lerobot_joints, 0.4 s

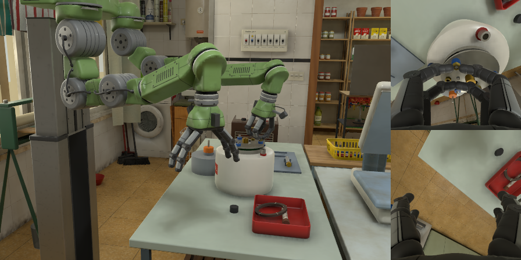R joints 23 -2 87 28 62 -149 -2, 506 -376 229, 0 1 -100, 75 66 0, 126, tips 19 -85 140, 18 85 140, -18 85 140, -18 -85 140. L joints -14 53 28 13 125 137 -164, 627 76 193, -21 10 -97, -57 -82 4, 7, tips 19 12 130, 18 -11 131, -18 -5 131, -18 6 130. Torso joints 756. Base. Camera 646 -1236 503, -19 96 -21, 98 19 1
{"right_j1.pos": 22.9, "right_j2.pos": -1.9, "right_j3.pos": 86.7, "right_j4.pos": 28.3, "right_j5.pos": 61.7, "right_j6.pos": -149.4, "right_j7.pos": -2.5, "right_grip.pos": 100, "right_thumb_x.pos": 18.6, "right_thumb_y.pos": -85.2, "right_thumb_z.pos": 139.8, "right_index_x.pos": 18.4, "right_index_y.pos": 84.8, "right_index_z.pos": 139.8, "right_middle_x.pos": -18.4, "right_middle_y.pos": 85.1, "right_middle_z.pos": 139.8, "right_ring_x.pos": -18.4, "right_ring_y.pos": -85.2, "right_ring_z.pos": 139.7, "left_j1.pos": -13.7, "left_j2.pos": 53.3, "left_j3.pos": 27.8, "left_j4.pos": 13.3, "left_j5.pos": 125.4, "left_j6.pos": 137.0, "left_j7.pos": -163.7, "left_grip.pos": 6, "left_thumb_x.pos": 18.6, "left_thumb_y.pos": 12.0, "left_thumb_z.pos": 130.4, "left_index_x.pos": 18.4, "left_index_y.pos": -11.3, "left_index_z.pos": 130.6, "left_middle_x.pos": -18.4, "left_middle_y.pos": -5.3, "left_middle_z.pos": 130.6, "left_ring_x.pos": -18.4, "left_ring_y.pos": 6.2, "left_ring_z.pos": 130.3, "t1.pos": 756.4, "forward.pos": 0.0, "left.pos": 0.0, "turn_left.pos": 0.0}

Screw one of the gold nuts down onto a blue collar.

{"right_j1.pos": 22.9, "right_j2.pos": -1.9, "right_j3.pos": 86.9, "right_j4.pos": 28.2, "right_j5.pos": 61.7, "right_j6.pos": -149.5, "right_j7.pos": -2.4, "right_grip.pos": 100, "right_thumb_x.pos": 18.6, "right_thumb_y.pos": -84.7, "right_thumb_z.pos": 139.8, "right_index_x.pos": 18.4, "right_index_y.pos": 85.0, "right_index_z.pos": 139.9, "right_middle_x.pos": -18.4, "right_middle_y.pos": 84.9, "right_middle_z.pos": 139.8, "right_ring_x.pos": -18.4, "right_ring_y.pos": -84.8, "right_ring_z.pos": 140.2, "left_j1.pos": -13.9, "left_j2.pos": 53.2, "left_j3.pos": 28.0, "left_j4.pos": 13.1, "left_j5.pos": 124.6, "left_j6.pos": 136.7, "left_j7.pos": -167.0, "left_grip.pos": 7, "left_thumb_x.pos": 18.6, "left_thumb_y.pos": 13.7, "left_thumb_z.pos": 130.5, "left_index_x.pos": 18.4, "left_index_y.pos": -12.7, "left_index_z.pos": 130.6, "left_middle_x.pos": -18.4, "left_middle_y.pos": -7.0, "left_middle_z.pos": 130.7, "left_ring_x.pos": -18.4, "left_ring_y.pos": 8.0, "left_ring_z.pos": 130.4, "t1.pos": 755.9, "forward.pos": 0.1, "left.pos": -0.1, "turn_left.pos": 0.0}
